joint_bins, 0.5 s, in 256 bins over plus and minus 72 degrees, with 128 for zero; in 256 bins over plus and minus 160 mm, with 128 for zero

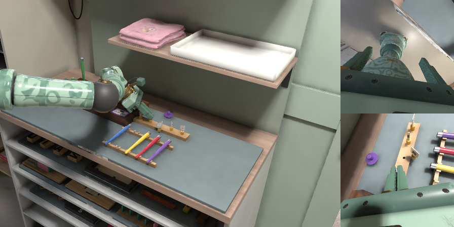R joints 68 69 -76 86 73 -109 -35, 469 -618 919, 2 -70 -72, -100 -4 0, 3. L joints 132 13 -87 100 164 -116 128, 349 -2 1213, 0 0 -100, 0 -100 0, 110. Torso joints 325. Base. Camera -634 -789 1609, 85 7 -52, 11 -99 5

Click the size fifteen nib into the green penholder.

134 130 131 140 135 112 132 1 128 128 128 128 128 128 128 255 128 128 128 128
